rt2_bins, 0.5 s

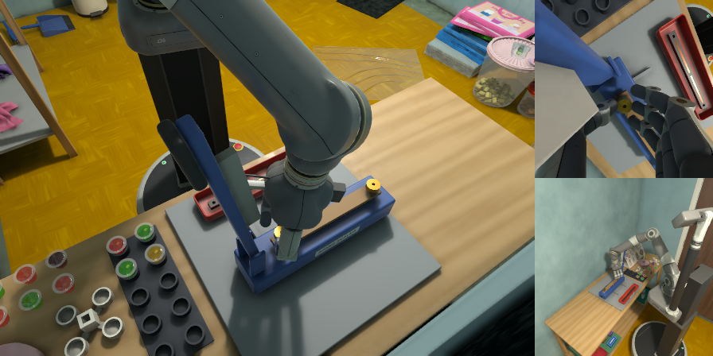R 610 103 134, -8 -11 -99, -95 32 3, 22, tips 0 -22 175, 30 19 177, 0 23 178, -30 19 177. Base. Camera 893 -7 686, -58 17 -80, 28 96 0

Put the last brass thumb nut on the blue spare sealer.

0 129 128 125 128 128 128 243 128 128 128 128 128 128 128 128 128 128 128 128 128 128 128
